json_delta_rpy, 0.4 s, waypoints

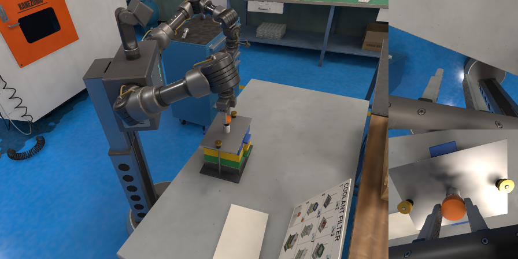R 433 -103 268, 0 0 -100, 38 93 0, 39. L 498 360 277, 0 0 -100, -35 -94 0, 35. Base. Camera 379 -1093 1041, -8 76 -64, 100 2 -9

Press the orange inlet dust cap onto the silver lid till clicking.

{"right": {"position": {"x": 0.0, "y": 0.0, "z": -18.0}, "rotation": {"roll": 0.2, "pitch": 0.1, "yaw": 0.1}, "grip": 0.00}, "left": {"position": {"x": -0.3, "y": -0.4, "z": 0.3}, "rotation": {"roll": -0.1, "pitch": -0.1, "yaw": -0.4}}}
